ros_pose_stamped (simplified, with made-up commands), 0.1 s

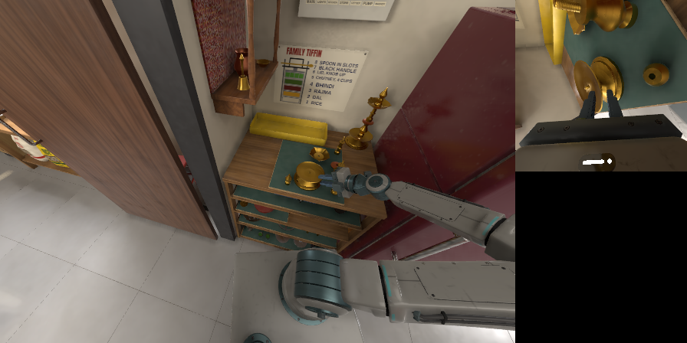R 444 -151 79, 62 49 -62, -50 -36 -79, 20. Base. Camera 1 147 672, 65 -2 -76, -4 -100 0
pose: {position: {x: 0.4444, y: -0.1513, z: 0.0794}, orientation: {x: -0.803, y: 0.404, z: -0.185, w: 0.397}}
gripper: {position: 0.0202}
base: {forward: 0.0000, left: 0.0000, turn_left: 0.000}

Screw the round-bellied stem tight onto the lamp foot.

pose: {position: {x: 0.4380, y: -0.1576, z: 0.0867}, orientation: {x: -0.804, y: 0.405, z: -0.185, w: 0.395}}
